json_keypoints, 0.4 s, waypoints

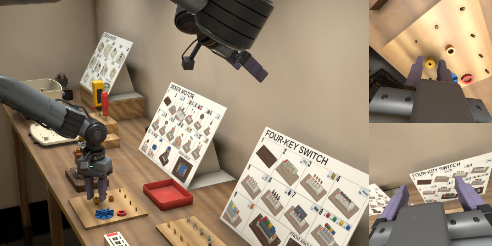R 471 -281 476, 74 -16 -65, -28 -95 -9, 94. L 292 157 39, 0 1 -100, 51 -86 0, 31. Base. Camera -417 -1061 720, 63 72 -31, 75 -66 0
{"right": {"points": [382.1, -262.3, 554.6, 487.1, -226.6, 481.5, 454.8, -335.4, 470.8]}, "left": {"points": [292.1, 156.7, 159.3, 305.0, 135.2, 39.2, 279.0, 179.3, 39.4]}, "base": [0.0, 0.0, 0.000]}

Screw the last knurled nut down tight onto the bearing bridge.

{"right": {"points": [382.2, -262.5, 554.7, 487.2, -226.7, 481.7, 454.9, -335.5, 470.9]}, "left": {"points": [292.0, 156.7, 153.3, 305.0, 135.2, 33.2, 279.0, 179.3, 33.4]}}
